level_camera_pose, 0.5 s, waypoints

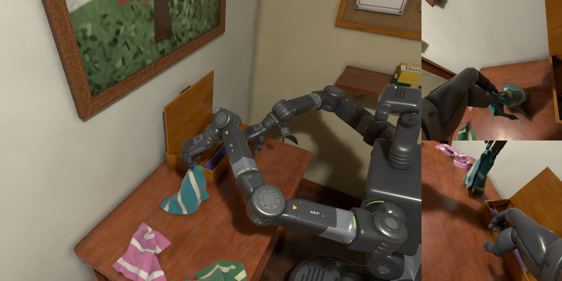R 172 851 1001, -9 100 -1, -99 -9 -13, 34, tips 15 22 124, 21 71 125, 4 71 125, -13 72 122, -28 74 109. L -66 763 834, -9 100 -1, 99 9 11, 0, tips 15 -39 125, 22 -52 126, 4 -52 126, -13 -47 121, -28 -49 109. Camera 982, 0 62 78, 100 0 0
R543713500491600499401491487034t500500500i500500500m500500500r500500500l500500500 L484691459491600499599509511000t500500500i500500500m500500500r500500500l500500500

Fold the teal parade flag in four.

R543713500491600499401491487033m500499500l500499500 L494674454488599501599512493000t502475489i497517493m501508496
